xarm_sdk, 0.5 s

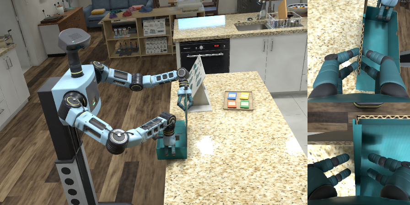R 518 -121 948, 0 0 -100, -2 100 0, 33, tips 19 -25 110, 19 25 110, -19 25 110, -19 -25 110. L 610 147 1071, 3 -64 -77, -99 -13 7, 0, tips 18 9 127, 19 -4 125, -19 -6 126, -19 6 126. Base. Camera 631 -1441 1969, -12 88 -46, 99 8 -10
right.set_servo_cartesian([517.9, -121.2, 948.4, -179.9, 0.2, -179.0])
right.set_gripper_position(254)
right.move_thumb(18.6, -24.7, 109.6)
right.move_index(18.6, 24.8, 109.6)
right.move_middle(-18.6, 25.3, 109.5)
right.move_ring(-18.6, -24.8, 109.7)
left.set_servo_cartesian([609.6, 147.2, 1071.4, 174.7, -39.8, -79.3])
left.set_gripper_position(0)
left.move_thumb(18.5, 9.0, 126.8)
left.move_index(18.6, -4.0, 124.7)
left.move_middle(-18.6, -6.4, 125.9)
left.move_ring(-18.6, 6.3, 125.6)
base.move(0.0, 0.0, 0.0)

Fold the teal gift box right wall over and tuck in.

right.set_servo_cartesian([518.5, -122.0, 936.7, -179.9, 0.3, -179.0])
right.set_gripper_position(195)
right.move_thumb(18.6, -20.7, 108.6)
right.move_index(18.6, 20.8, 108.6)
right.move_middle(-18.6, 20.3, 108.5)
right.move_ring(-18.6, -20.8, 108.7)
left.set_servo_cartesian([609.7, 147.1, 1071.2, 174.7, -39.8, -79.3])
left.move_thumb(18.6, -6.0, 118.8)
left.move_index(18.6, 18.9, 107.7)
left.move_middle(-17.6, 19.7, 106.9)
left.move_ring(-17.6, -19.7, 106.6)
base.move(0.0, 0.2, 0.0)
